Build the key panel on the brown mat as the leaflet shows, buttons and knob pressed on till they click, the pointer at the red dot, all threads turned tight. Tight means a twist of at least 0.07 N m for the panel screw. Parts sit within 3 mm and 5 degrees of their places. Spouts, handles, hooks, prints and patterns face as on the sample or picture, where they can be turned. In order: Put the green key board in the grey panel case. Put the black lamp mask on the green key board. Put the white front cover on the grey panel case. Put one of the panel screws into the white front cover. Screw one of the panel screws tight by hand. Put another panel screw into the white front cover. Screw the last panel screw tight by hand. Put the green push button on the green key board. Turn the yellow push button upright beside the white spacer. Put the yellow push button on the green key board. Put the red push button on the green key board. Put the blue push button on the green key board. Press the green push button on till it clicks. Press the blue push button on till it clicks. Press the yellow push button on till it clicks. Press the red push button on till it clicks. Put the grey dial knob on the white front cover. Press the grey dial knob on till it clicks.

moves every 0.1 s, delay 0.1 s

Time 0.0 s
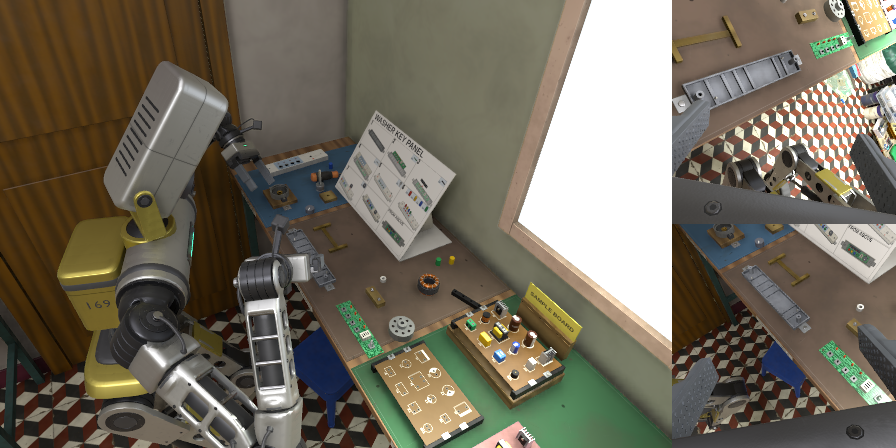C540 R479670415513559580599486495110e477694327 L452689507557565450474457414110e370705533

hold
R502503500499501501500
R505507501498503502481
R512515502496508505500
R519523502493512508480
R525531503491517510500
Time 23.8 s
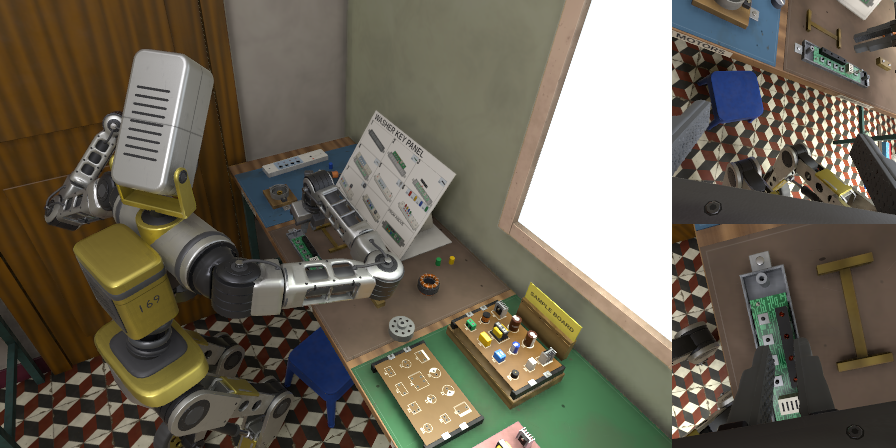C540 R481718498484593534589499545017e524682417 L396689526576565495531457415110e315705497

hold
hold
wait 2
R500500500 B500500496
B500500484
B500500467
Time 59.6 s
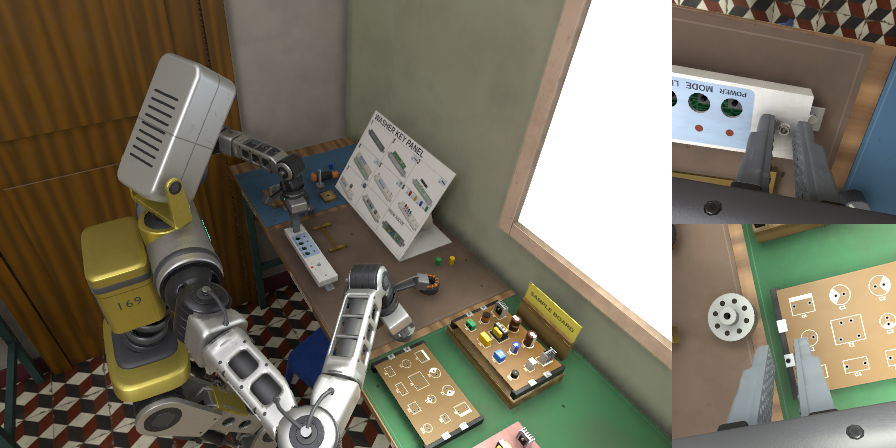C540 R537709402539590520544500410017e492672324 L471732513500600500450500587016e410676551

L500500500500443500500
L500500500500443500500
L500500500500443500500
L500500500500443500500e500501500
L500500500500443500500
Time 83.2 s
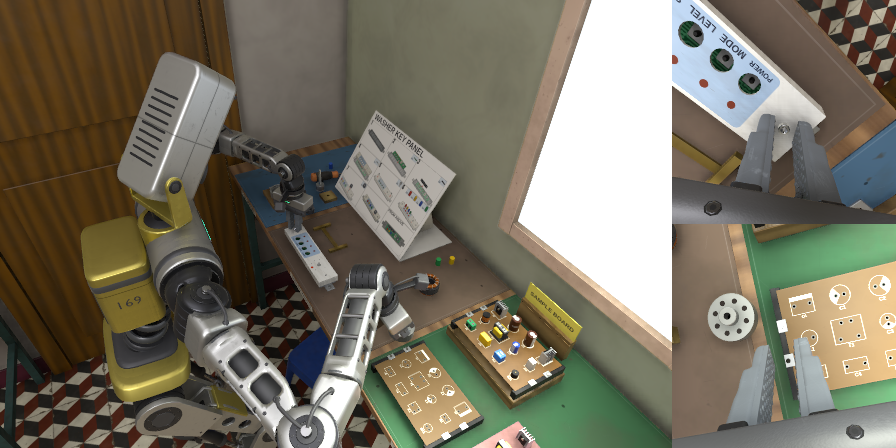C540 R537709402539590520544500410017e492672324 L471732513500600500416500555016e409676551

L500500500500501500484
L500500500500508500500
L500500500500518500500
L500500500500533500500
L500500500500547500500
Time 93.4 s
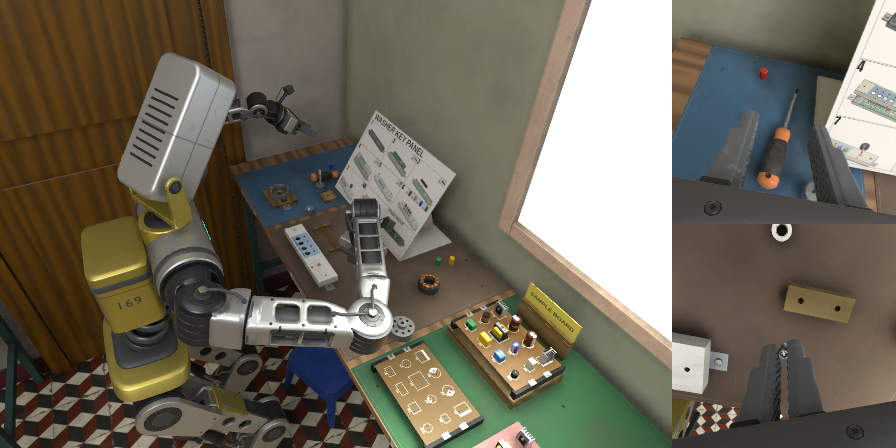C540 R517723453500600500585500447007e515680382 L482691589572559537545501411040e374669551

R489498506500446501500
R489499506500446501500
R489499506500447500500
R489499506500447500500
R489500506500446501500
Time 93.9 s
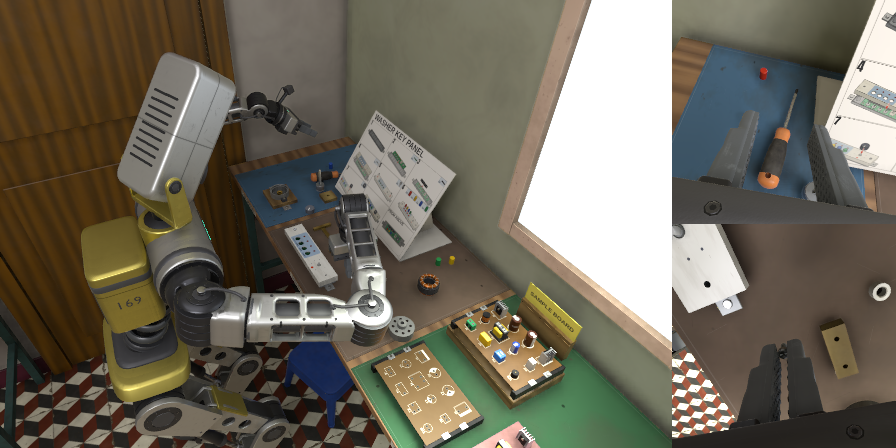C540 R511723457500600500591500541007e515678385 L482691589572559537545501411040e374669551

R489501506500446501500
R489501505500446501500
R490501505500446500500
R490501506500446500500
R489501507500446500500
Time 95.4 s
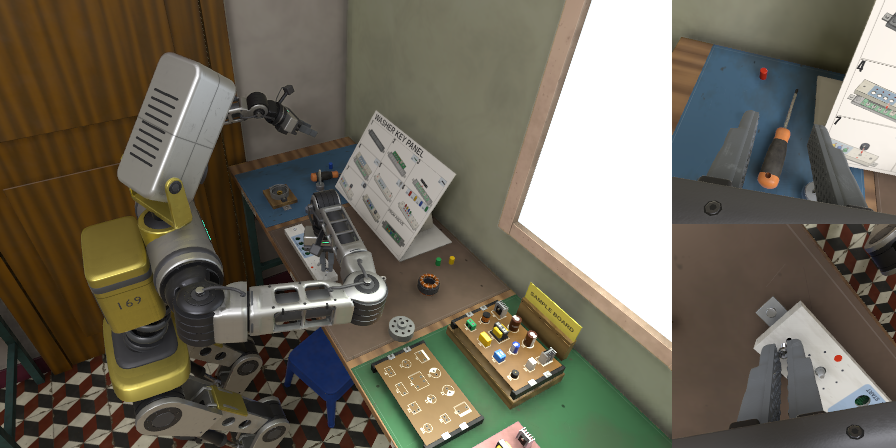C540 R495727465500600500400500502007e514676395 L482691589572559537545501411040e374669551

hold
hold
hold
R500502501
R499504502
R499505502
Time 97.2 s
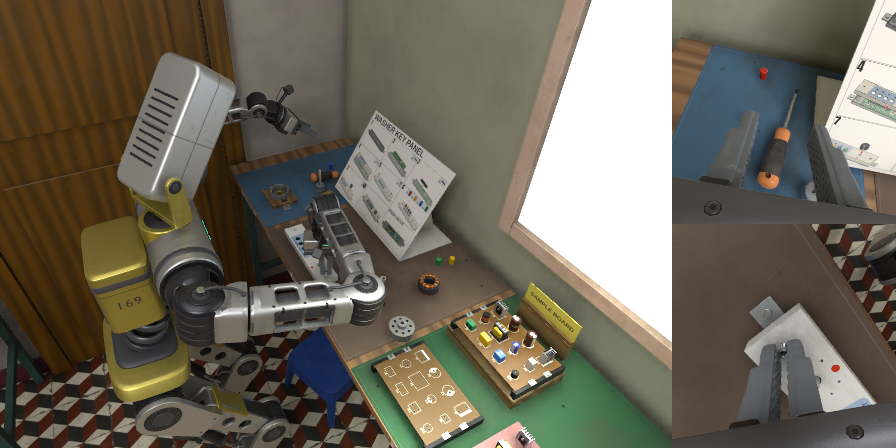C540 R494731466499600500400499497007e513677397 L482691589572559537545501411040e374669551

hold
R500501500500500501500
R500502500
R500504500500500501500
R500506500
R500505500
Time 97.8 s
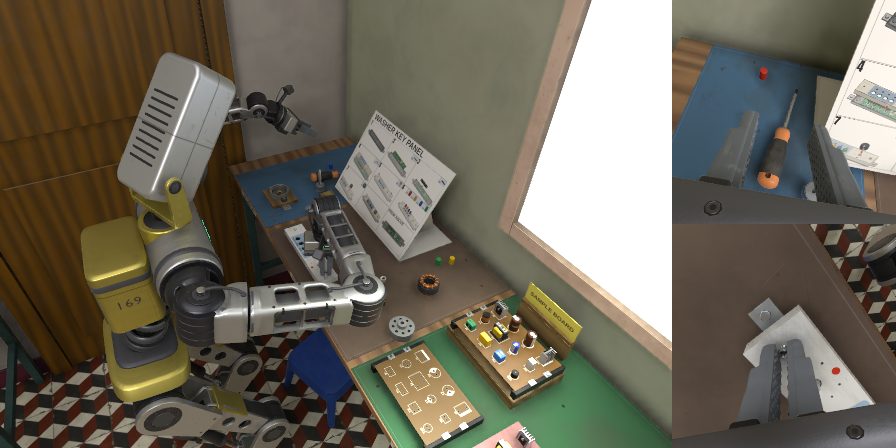C540 R494732466498600499400498497008e513678397 L482691589572559537545501411040e374669551

R500503501
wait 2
R500503500500508499500
R501503500501518498500
R501503500501534498500
R500503500500549498500
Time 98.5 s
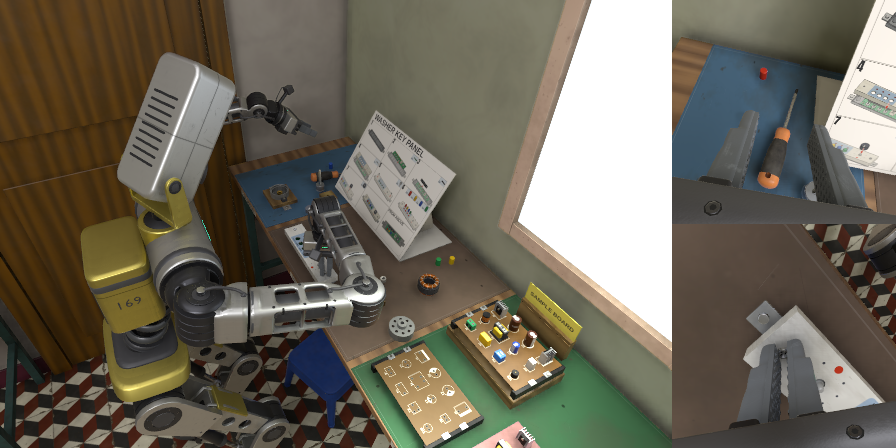C540 R494732466499600500400499509008e513678396 L482691589572559537545501411040e374669551

R500503500500556499500
R500503500500557499500
R500503500500557500500
R500503500500558500500
R500503500500558499500
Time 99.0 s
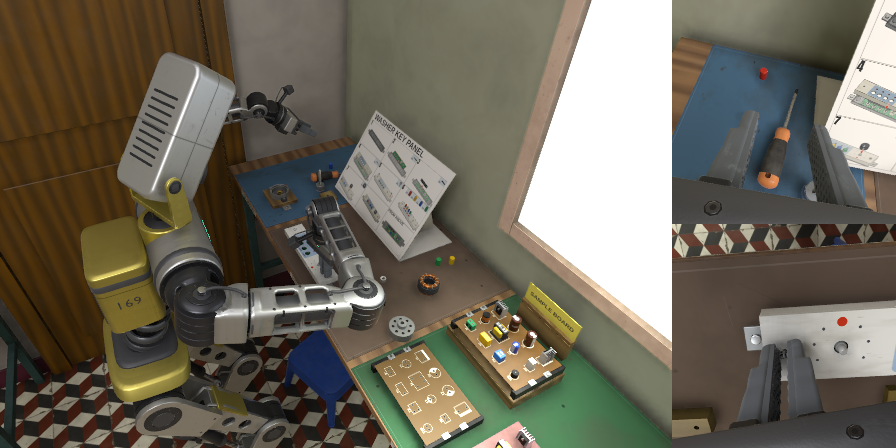C540 R494732466500600500450500587008e513681396 L482691589572559537545501411040e374669551

R499503501500557499500
R499503501501557500500
R499503501501557500500
R499503501501557500500e497512501
R499503501500557499500
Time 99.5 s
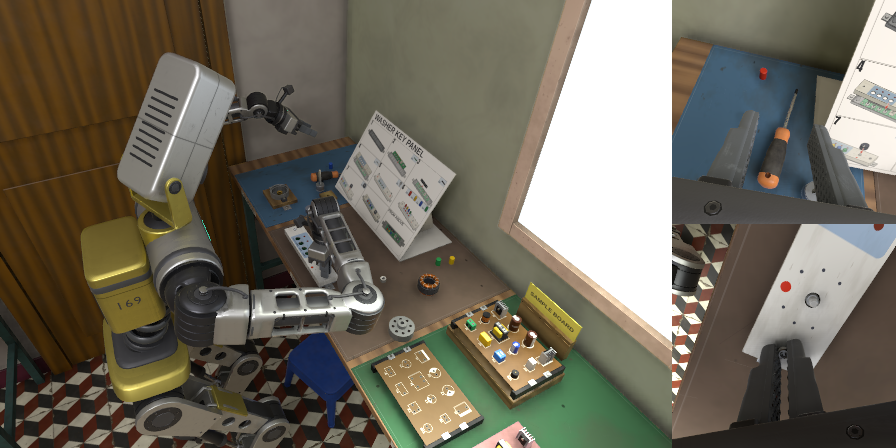C540 R494732466500600500549500587008e512684396 L482691589572559537545501411040e374669551

R499503502501558499500
R500503502501558499500
R500503502501557500500e499504500
R500503502501557500500e500499500 Le499496500
R500503502501558499500
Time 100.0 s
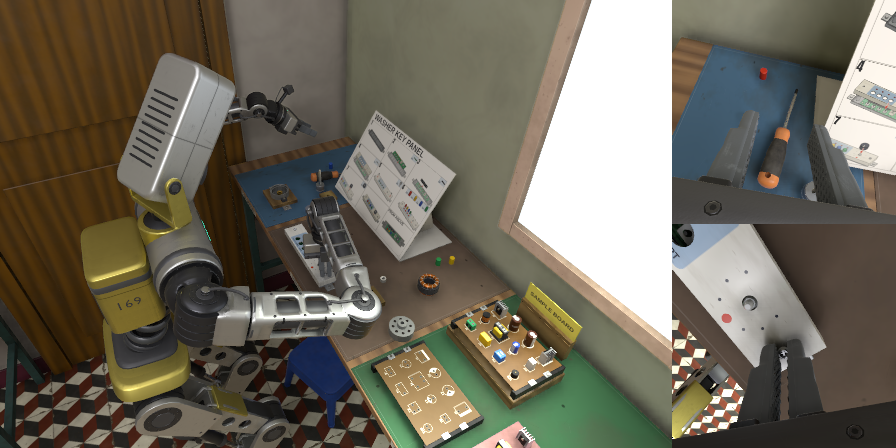C540 R494732465500600499600500503008e511688396 L482691589572559537545501411040e374670551

R500503502501558499500
R501503502501557499500e500500500
R501503502500557499500
R501503502500558499500
R501503502500558499500e499504500
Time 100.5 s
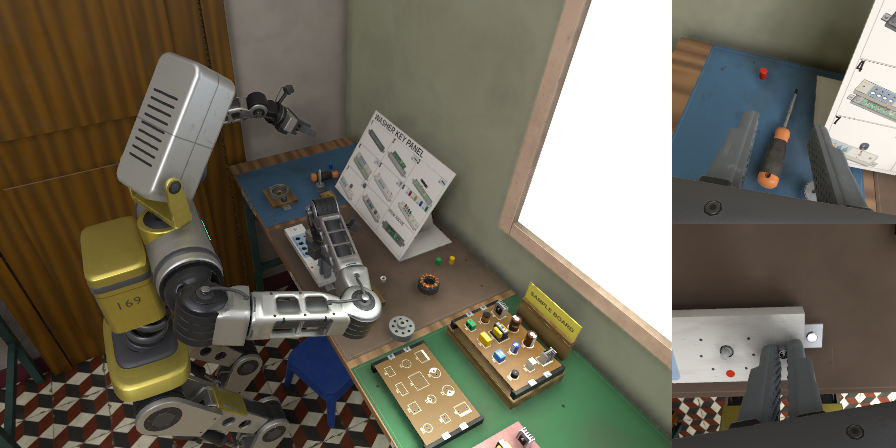C540 R494732465499600500554500416008e511688396 L482691589572559537545501411040e374669551

R501503501501557499500e502495499
R501503501500557499500
R501503501500558499500
R501503501500556499500
R501503501500546499500
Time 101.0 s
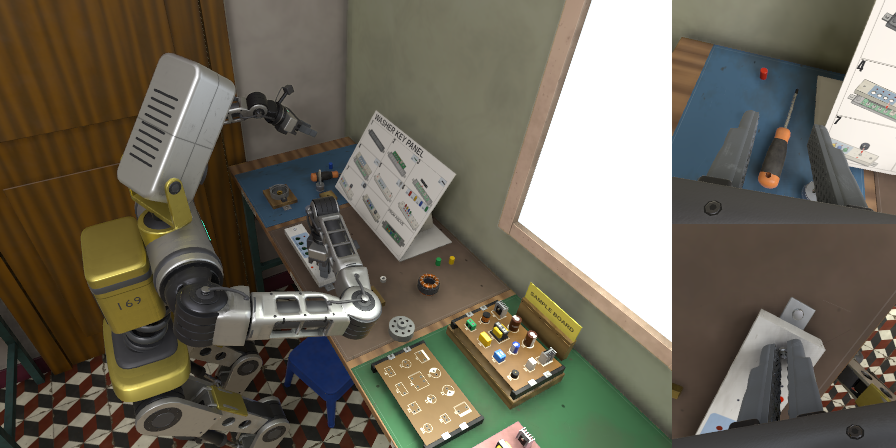C540 R494732466499600500454500411008e511688396 L482691589572559537545501411040e374669551

R501503501500534499500
R501503500500519500500
hold
hold
R501502500500492500510
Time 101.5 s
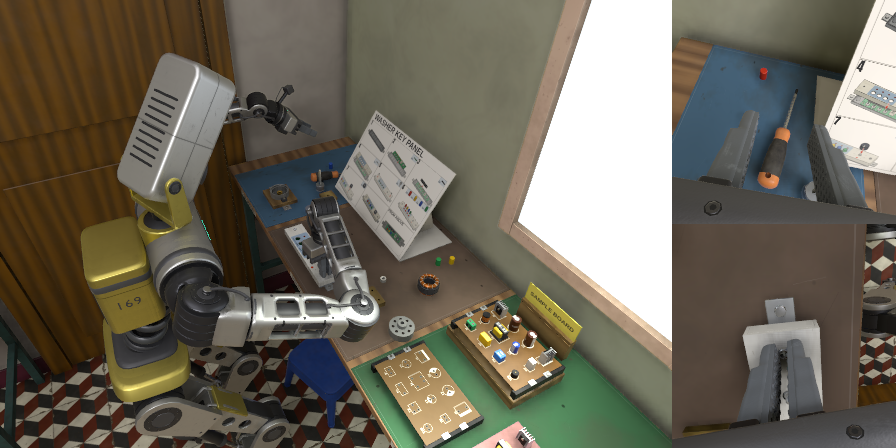C540 R494732466500600500417500445008e510691397 L482691589572559537545501411040e374669551

R501501500500482500508
R501500500500466500500
R500499500500452500500
R500499500500445500500
R500500500500443500500
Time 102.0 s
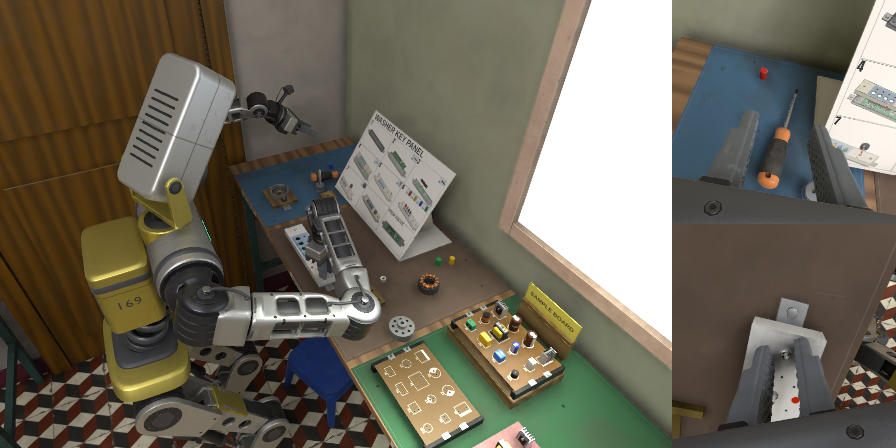C540 R494732466500600500450500413018e511688397 L482691589572559537545501411040e374669551

R500500500500443501500
R500500500500443501500
R500500500500444500500
R500500500500443500500
R500500500500443500500
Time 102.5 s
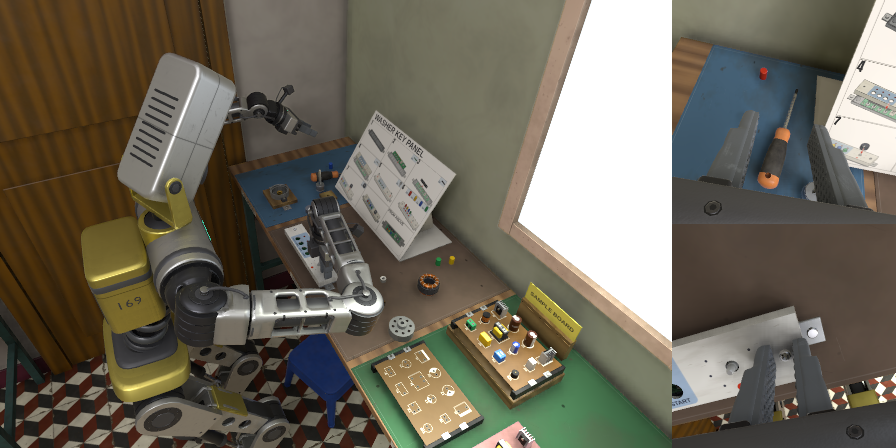C540 R494732466500600500549500413016e512684396 L482691589572559537545501411040e374669551

R501500500500444501500
R500500500500444501500
R500500500500443500500
R500500500500443500500
R500500500500443500500
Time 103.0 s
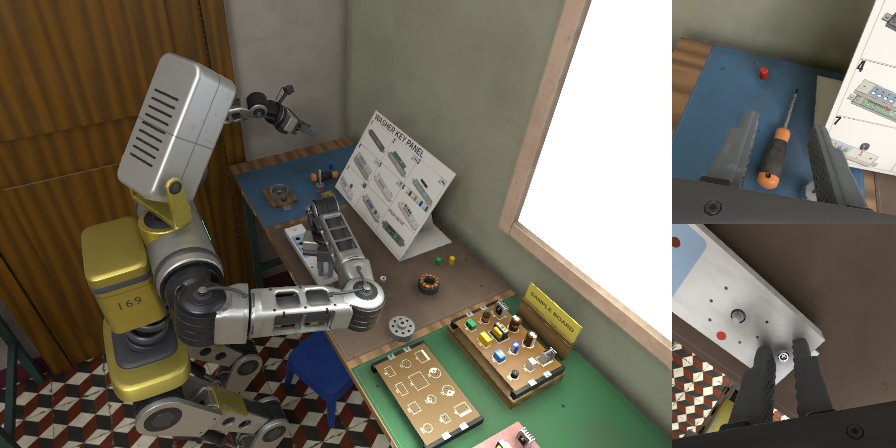C540 R494732466500600500600500497016e513681396 L482691589572559537545501411040e374669551

R500500500500443501500
R500500500500443501500
R500500500500444500500
R500500500500444500500
R500500500499443500500
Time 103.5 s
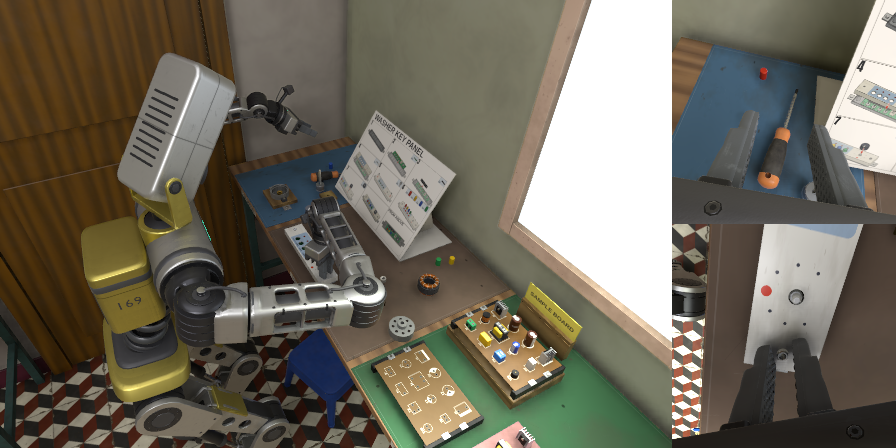C540 R494732466500600500553500585016e513678396 L482691589572559537545501411040e374669551

R500500500499443500500
R500500500500443501500
R500500500500443501500
R500500500500444500500
R500500500500444500500
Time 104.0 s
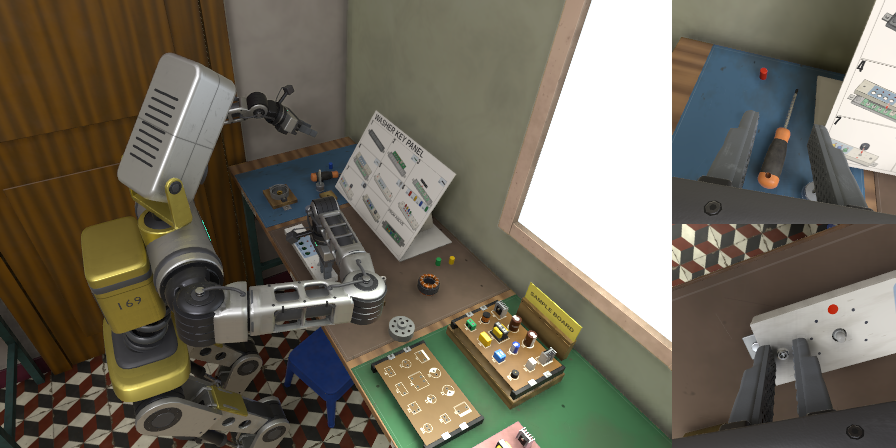C540 R494732466500600500454500589016e514676396 L482691589572559537545501411040e374669551

R500500500500443500500
R501500500500445500500
R500500500499455500500
R500500500499467500500
R500500500500482501500
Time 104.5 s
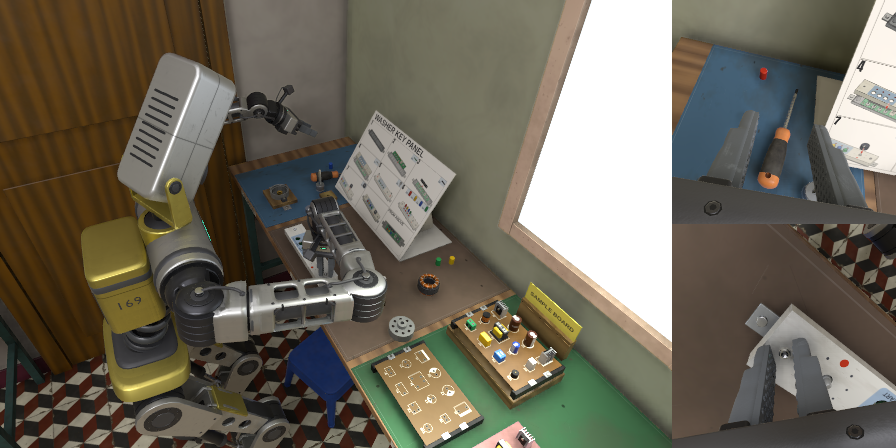C540 R494732466500600500401500513016e514674396 L482691589572559537545501411040e374669551

R500500500
R500500500500499500500
hold
R500500500500501500485
R500500500500508500500
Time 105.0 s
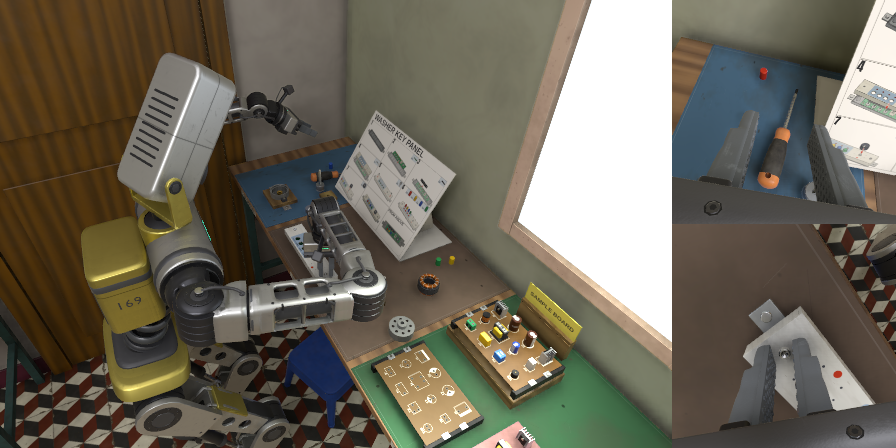C540 R494732466500600500400500497016e514674396 L482691589572559537545501411040e374669551

R501500500500518500500
R501500500500535499500
R501500500500549499500
R500500500500555500500
R500500500500556500500
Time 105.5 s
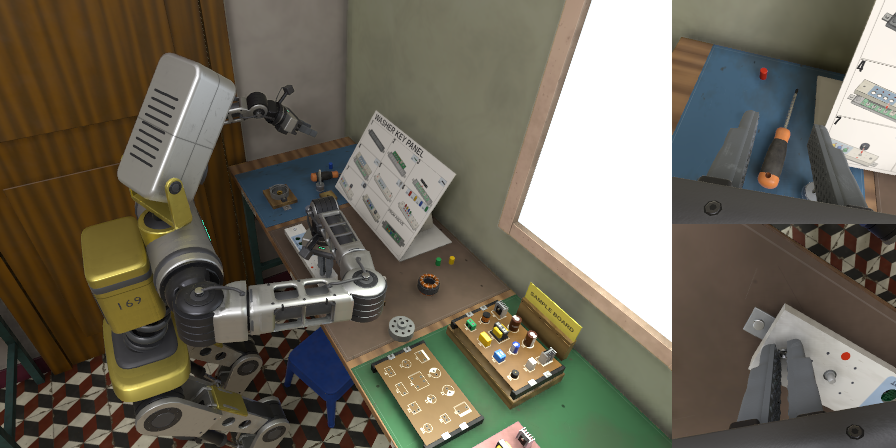C540 R494732466500600500409500542007e514675396 L482691589572559537545501411040e374669551

R500500500500556499500
R500500500500556499500
R500500500500557499500
R500500500500557499500
R500500501501556499500
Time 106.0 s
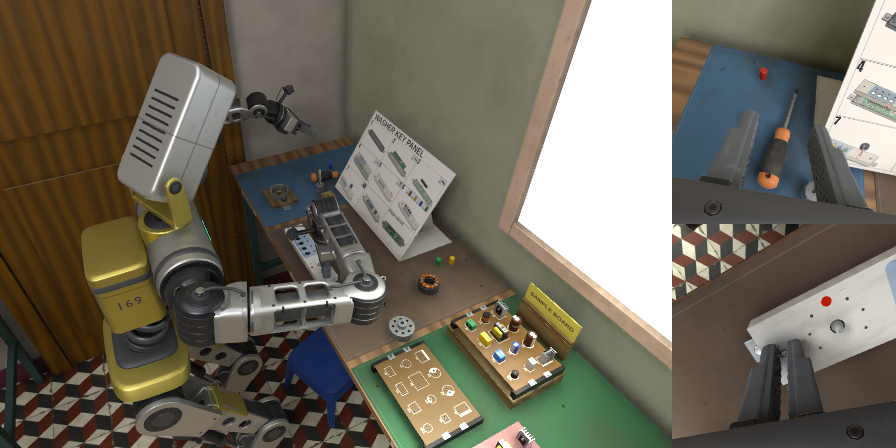C540 R494732466500600500489500599007e514677396 L482691589572559537545501411040e374669551

R499500501501556500500
R499500501501557500500
R500500501501557499500
R500500502501556499500
R500500502501556499500
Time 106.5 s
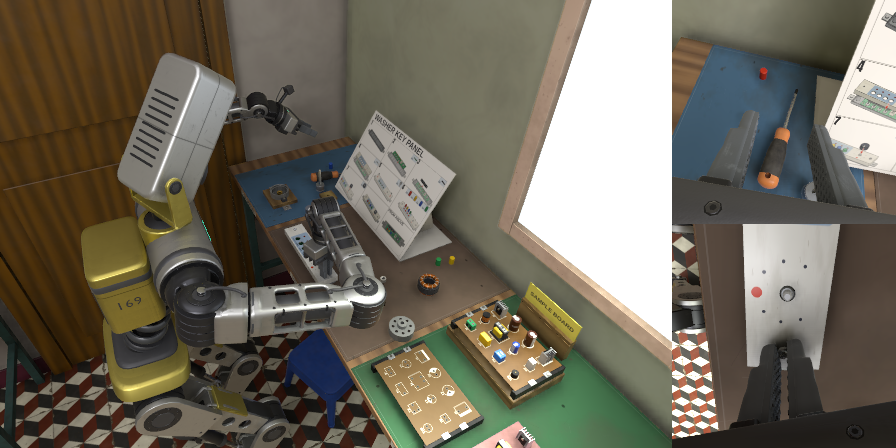C540 R494732465500600499580501560007e513679396 L482691589572559537545501411040e374669551

R500500502501557499500
R500500502501557499500
R500500502501556499500
R501500502501556499500
R501500502500556499500
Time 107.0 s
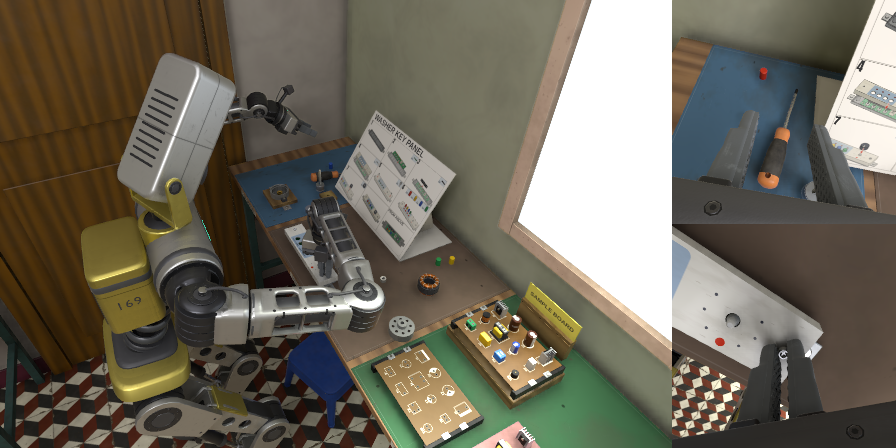C540 R494732465499600500593501463007e513682396 L482691589572559537545501411040e374669551

R501500502500557499500
R501500502500557498500
R501500502500557498500
R501500501501556498500
R501500501501556499500
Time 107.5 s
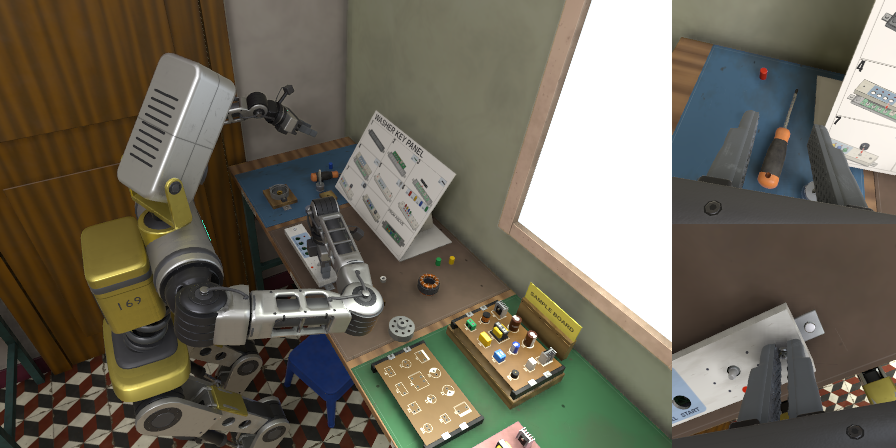C540 R494732466499600499516500401007e512685396 L482691589572559537545501411040e374669551

R501500501500557499500
R501500501500555499500
R501500501500545499500
R501500501501533499500
R501500500501518500500
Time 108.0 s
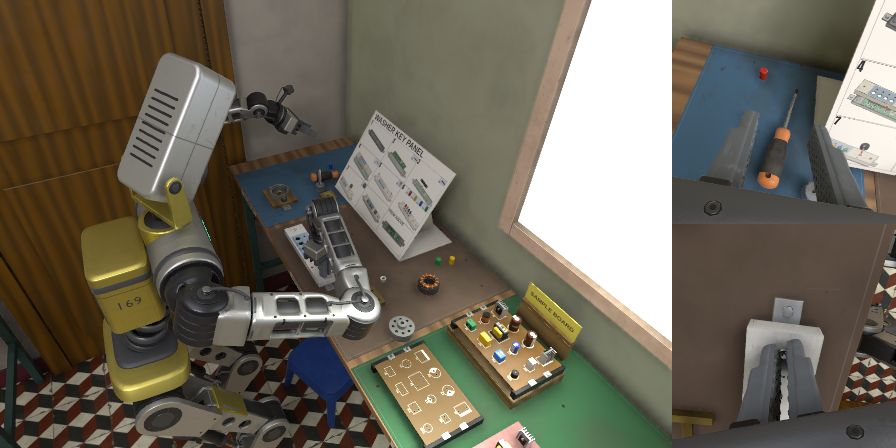C540 R494732466500600500428500431007e511689397 L482691589572559537545501411040e374669551

R501499500500506500500
hold
hold
R501499500500492500510
R501499500500481500508
